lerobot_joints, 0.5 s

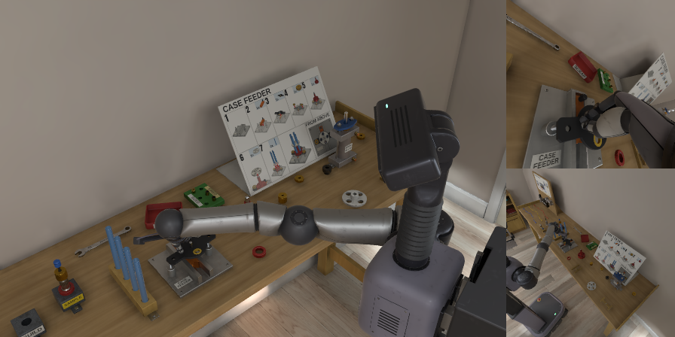R joints 94 -25 68 15 -103 -91 94, 622 69 78, -2 0 -100, 57 -82 -2, 0, tips 10 37 104, 17 42 105, 6 37 54, -8 36 47. Torso joints 721. Base. Camera -138 742 1079, 48 -64 -60, -81 -59 -3
{"j1.pos": 93.6, "j2.pos": -24.6, "j3.pos": 68.4, "j4.pos": 14.6, "j5.pos": -102.8, "j6.pos": -90.8, "j7.pos": 93.7, "grip.pos": 0, "thumb_x.pos": 10.5, "thumb_y.pos": 37.4, "thumb_z.pos": 103.5, "index_x.pos": 17.2, "index_y.pos": 41.8, "index_z.pos": 105.3, "middle_x.pos": 5.5, "middle_y.pos": 37.3, "middle_z.pos": 53.6, "ring_x.pos": -8.4, "ring_y.pos": 36.2, "ring_z.pos": 47.3, "t1.pos": 720.8, "forward.pos": 0.0, "left.pos": 0.0, "turn_left.pos": 0.0}

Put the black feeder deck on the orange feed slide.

{"j1.pos": 101.6, "j2.pos": -7.7, "j3.pos": 73.0, "j4.pos": 46.4, "j5.pos": -104.8, "j6.pos": -89.8, "j7.pos": 97.6, "grip.pos": 15, "thumb_x.pos": 12.1, "thumb_y.pos": 22.8, "thumb_z.pos": 104.2, "index_x.pos": 13.9, "index_y.pos": 55.9, "index_z.pos": 106.3, "middle_x.pos": 5.5, "middle_y.pos": 37.1, "middle_z.pos": 61.6, "ring_x.pos": -8.3, "ring_y.pos": 34.0, "ring_z.pos": 55.3, "t1.pos": 720.3, "forward.pos": 0.1, "left.pos": 0.0, "turn_left.pos": 0.0}
